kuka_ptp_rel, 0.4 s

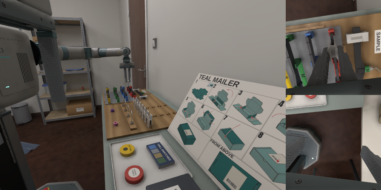R joints -17 128 20 120 122 -71 37, 456 -392 277, 0 0 -100, 0 -100 0, 128. L joints 89 77 -88 83 -90 91 -70, 539 648 119, 0 0 -100, 97 25 0, 19. Torso joints 708. Base. Camera 612 -589 352, 5 96 -29, 100 -6 -3

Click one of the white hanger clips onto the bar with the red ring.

L: PTP_REL {A1 -2.69, A2 0.00, A3 -0.66, A4 0.05, A5 -0.20, A6 -3.33, A7 0.07}
L: GRIP(0.0)
